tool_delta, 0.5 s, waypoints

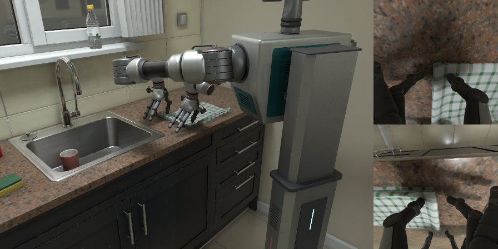R -1 549 1320, -12 96 25, -69 10 -72, 44, tips 0 -32 145, 23 102 129, 0 30 147, -23 102 129. L -136 549 1450, 7 99 8, 70 -10 71, 45, tips 0 32 145, 23 -103 129, 0 -31 147, -23 -102 129. Base. Camera 750, -1 39 92, 100 2 0

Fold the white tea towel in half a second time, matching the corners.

R489526461501500500501t500500500i500500499m500500500r500501499 L500473459499500500504t500503500i500500500m500497500r500500500 B500500500
